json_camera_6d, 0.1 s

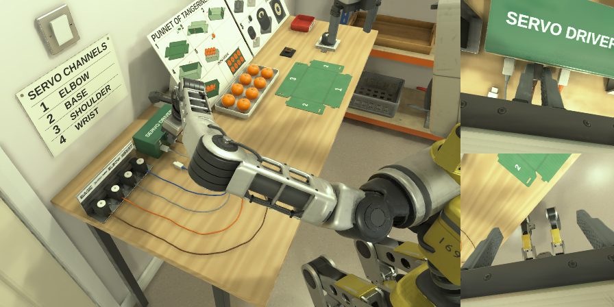R 321 -324 895, 4 69 72, 89 -35 29, 110. L -168 -48 985, -35 49 80, 45 -65 61, 13. Base. Camera 711, -4 -69 -72
{"right": {"position": [0.321, -0.324, 0.895], "rotation": [-0.450, -0.632, 0.631, 0.892, -0.346, 0.289], "gripper": 0.110}, "left": {"position": [-0.168, -0.048, 0.985], "rotation": [-0.819, -0.574, -0.004, 0.454, -0.653, 0.606], "gripper": 0.013}, "base": [0.000, 0.000, 0.000]}

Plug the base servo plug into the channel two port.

{"right": {"position": [0.322, -0.323, 0.895], "rotation": [-0.450, -0.632, 0.631, 0.892, -0.346, 0.289], "gripper": 0.110}, "left": {"position": [-0.167, -0.047, 0.984], "rotation": [-0.823, -0.568, 0.006, 0.454, -0.653, 0.606], "gripper": 0.028}, "base": [0.000, 0.000, 0.000]}
